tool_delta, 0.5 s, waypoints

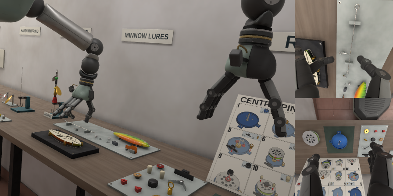R 200 85 498, 0 100 0, -82 0 57, 126, tips 0 -75 145, 23 74 147, 0 74 147, -23 74 147. L -260 267 1051, -9 99 -11, 63 14 77, 57, tips 0 44 143, 23 -102 130, 0 -30 132, -23 -102 130. Base. Camera 324, 2 13 99, 99 -13 0

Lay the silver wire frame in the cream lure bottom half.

R500500500 L513518520500500500469t500482486i500500500m500514499r500500500 B500500500
